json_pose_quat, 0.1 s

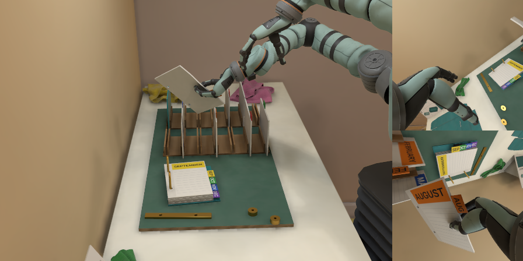R 569 -416 278, 72 -68 -13, 52 66 -54, 0, tips 13 35 104, 20 45 105, 5 45 105. L 484 -98 444, 0 0 -100, -100 0 0, 81, tips 13 10 103, 18 -89 104, 3 -90 105. Base. Camera 875 928 800, -19 -88 -44, -97 23 -3
{"right": {"position": [0.569, -0.416, 0.278], "rotation": [0.519, 0.066, 0.748, -0.408], "gripper": 0.000, "thumb": [0.013, 0.035, 0.104], "index": [0.020, 0.045, 0.105], "middle": [0.005, 0.045, 0.105]}, "left": {"position": [0.484, -0.098, 0.444], "rotation": [0.000, -0.707, 0.707, 0.002], "gripper": 0.081, "thumb": [0.013, 0.010, 0.103], "index": [0.018, -0.089, 0.104], "middle": [0.003, -0.090, 0.105]}, "base": [0.000, 0.000, 0.000]}

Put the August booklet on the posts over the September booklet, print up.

{"right": {"position": [0.573, -0.397, 0.270], "rotation": [0.539, -0.012, 0.732, -0.416], "thumb": [0.019, 0.071, 0.080], "index": [0.016, 0.027, 0.095], "middle": [0.003, 0.026, 0.093]}}
